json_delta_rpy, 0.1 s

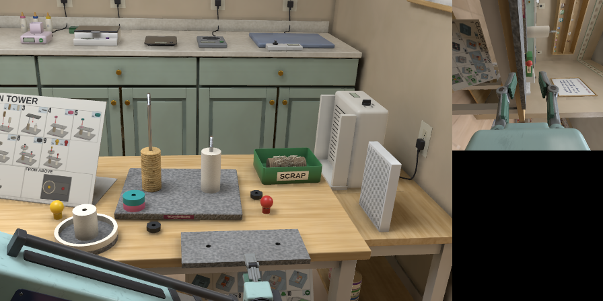R 407 -438 745, 100 0 0, 0 1 100, 43. Base. Camera -460 -279 1405, 91 -10 -39, -10 -99 3

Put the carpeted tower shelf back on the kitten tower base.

{"arm": {"position": {"x": 1.3, "y": 0.5, "z": -1.3}}}
